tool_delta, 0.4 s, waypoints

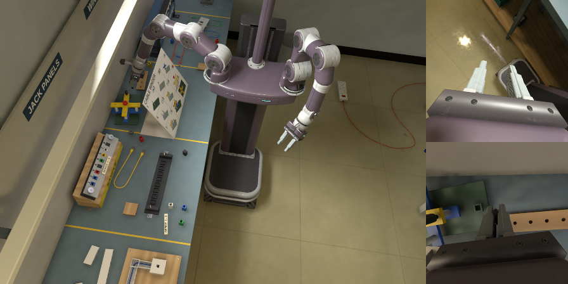R -388 1477 1427, -37 93 -1, -4 0 100, 11. L 428 1363 947, -40 87 -29, -58 1 82, 41. Base. Camera 1553, 5 82 57, 100 -6 0

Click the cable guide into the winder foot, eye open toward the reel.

R504482506500500500489 L500500500 B500500500
